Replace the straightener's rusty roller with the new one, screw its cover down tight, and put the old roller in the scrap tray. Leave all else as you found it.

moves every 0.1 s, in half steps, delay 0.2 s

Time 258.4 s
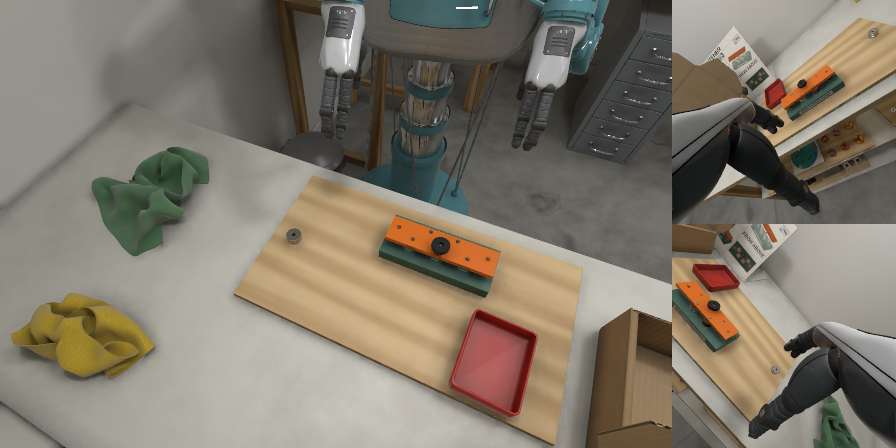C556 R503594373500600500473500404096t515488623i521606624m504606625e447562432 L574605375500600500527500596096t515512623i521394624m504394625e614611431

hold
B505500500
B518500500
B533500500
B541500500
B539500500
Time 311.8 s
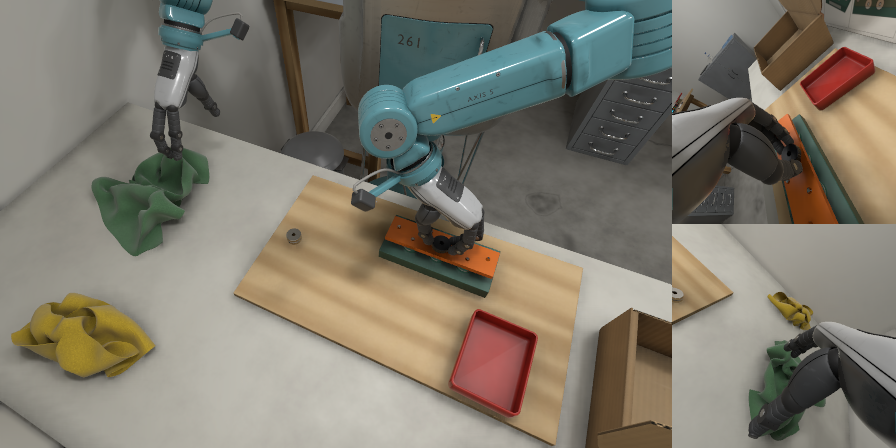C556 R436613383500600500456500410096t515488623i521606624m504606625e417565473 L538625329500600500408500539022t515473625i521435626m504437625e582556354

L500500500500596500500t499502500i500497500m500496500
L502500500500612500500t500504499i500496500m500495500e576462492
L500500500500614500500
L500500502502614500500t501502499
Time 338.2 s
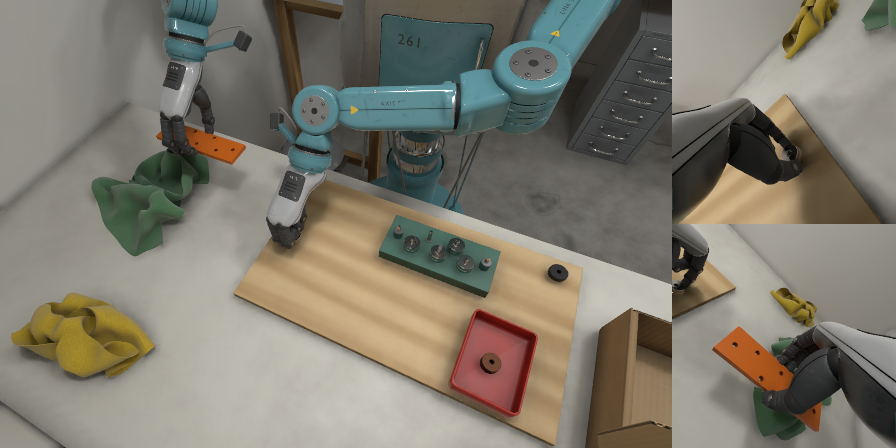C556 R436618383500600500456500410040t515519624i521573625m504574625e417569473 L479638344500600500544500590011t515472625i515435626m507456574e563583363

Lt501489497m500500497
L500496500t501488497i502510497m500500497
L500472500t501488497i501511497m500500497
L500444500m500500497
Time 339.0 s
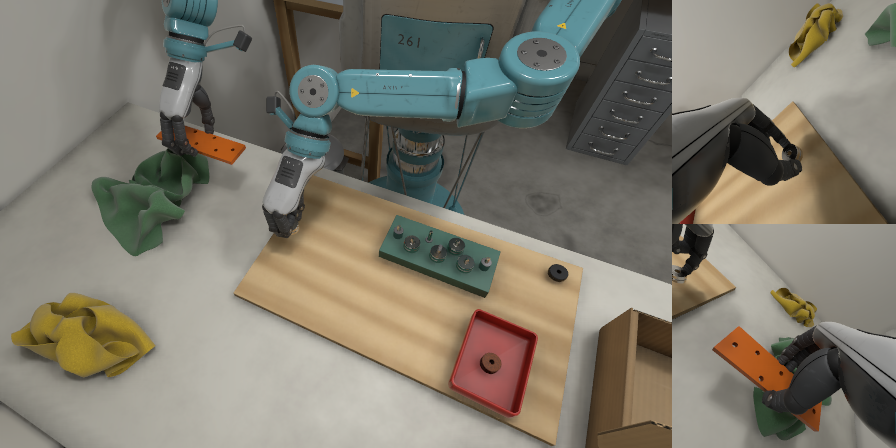C556 R436618383500600500456500410040t515519624i521573625m504574625e417569473 L479626344500600500545500590010t515471624i515436625m507456567e565576361

L602486487m500500497e593494452
L608496488e601500459
L608500488e603502466
L608502488m500499499e603502475
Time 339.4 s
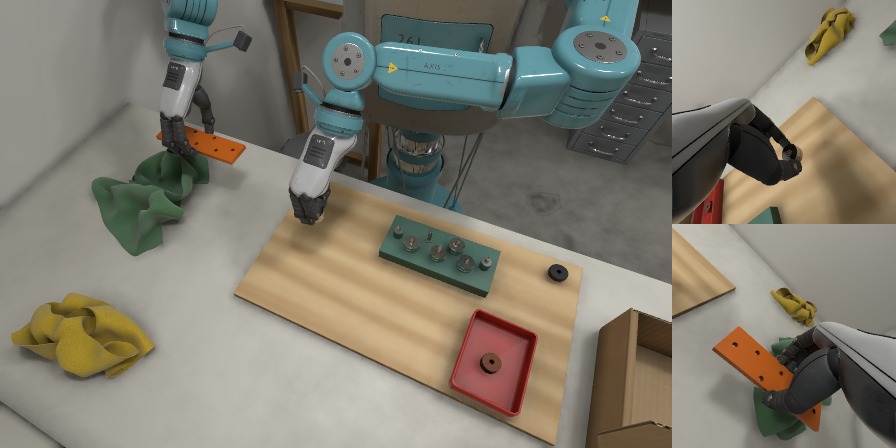C556 R436618383500600500456500410040t515519624i521573625m504574625e417569473 L496619341499600500545501590010t515471624i515436625m507456564e583574352

Rt500519496i500487497 L610502487e605502484
L611502489e607502492
L607504490e605502501
L597508491e597504507
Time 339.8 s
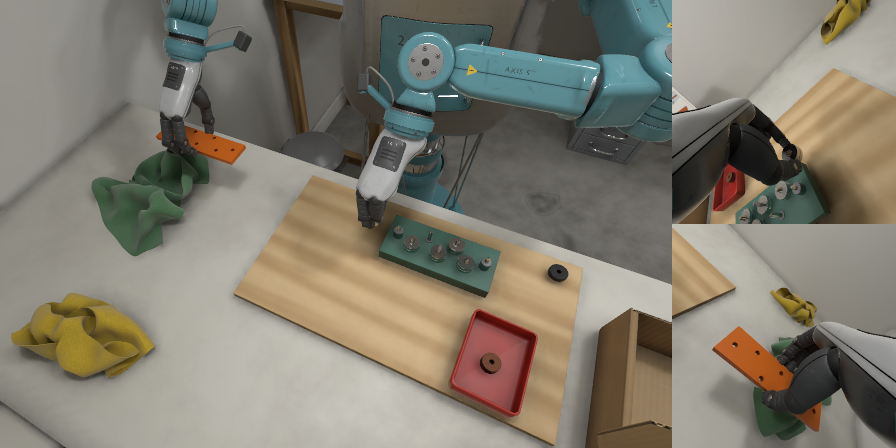C556 R436618383500600500456500410040t515519624i521573625m504574625e417569473 L519619339499600499544501590010t515471624i515436625m507455563e606574348

L564520493
L530532497
L508524498
L502508500
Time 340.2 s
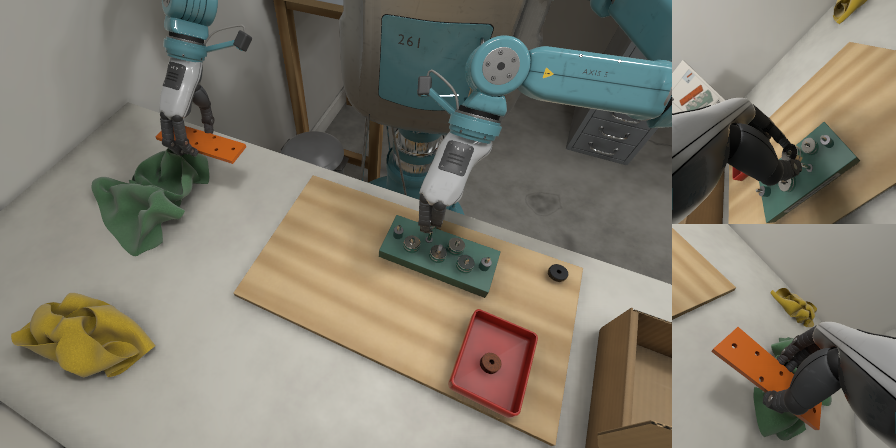C556 R436618383500600500456500410040t514519624i521573625m504574625e417569473 L536622337499600500544500590011t515471624i515436625m507455563e621576350

hold
hold
Rt502519496
L498504500
L500506500
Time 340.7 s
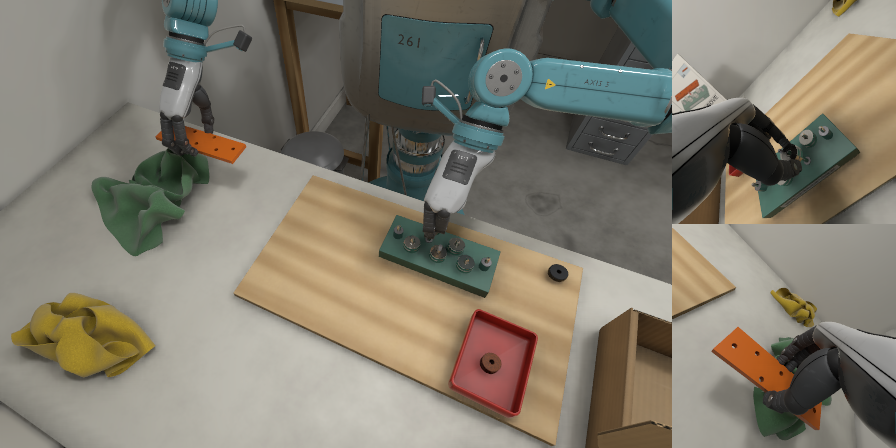C556 R436618383500600500455500410040t514519624i521573625m504574625e417569473 L537624337500600500544500590011t515471624i515436625m507455563e621577350

L500510500
L500510500
L500512500
L500512500
